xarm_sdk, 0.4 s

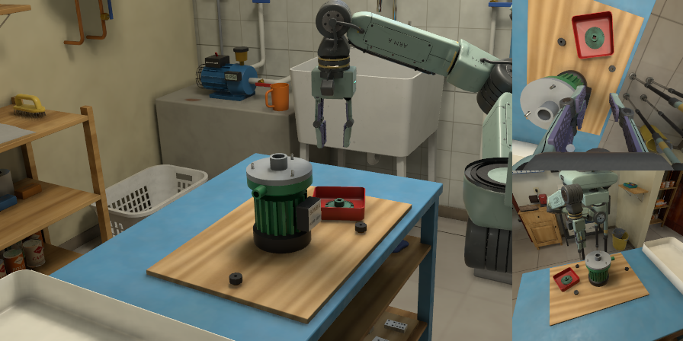R 594 -268 241, 1 0 -100, -99 -15 -1, 40. Base. Camera 170 943 676, 42 -83 -37, -90 -43 -6
arm.set_servo_cartesian([593.9, -267.6, 240.9, -179.4, -0.3, -81.3])
arm.set_gripper_position(280)
base.move(0.0, 0.0, 0.0)

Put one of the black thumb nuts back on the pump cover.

arm.set_servo_cartesian([544.5, -298.6, 150.3, -179.9, 0.1, -62.8])
base.move(0.0, -0.1, 0.0)
